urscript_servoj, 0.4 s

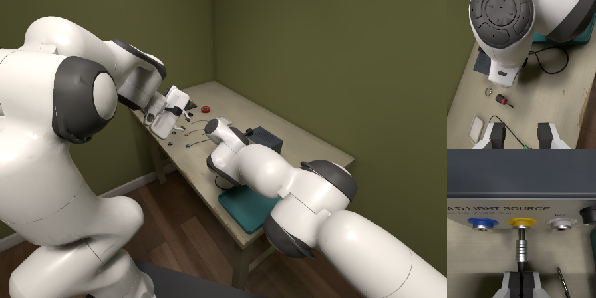R joints 69 67 -42 63 0 56 -91, 684 123 63, 48 -39 -79, -63 -78 0, 3. L joints -68 -5 53 130 60 69 14, 579 352 259, 20 -74 -65, -80 25 -54, 32. Camera -82 21 725, 75 19 -64, 25 -97 0
servoj([1.1995, 1.1745, -0.7297, 1.0968, 0.0009, 0.9733, -1.5889]) # right
rq_move(247) # right
servoj([-1.1805, -0.0823, 0.9293, 2.2651, 1.0422, 1.1965, 0.2490]) # left
rq_move(154) # left

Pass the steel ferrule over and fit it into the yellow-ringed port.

servoj([1.1760, 1.1846, -0.7309, 1.0867, -0.0030, 0.9649, -1.5961]) # right
rq_move(252) # right
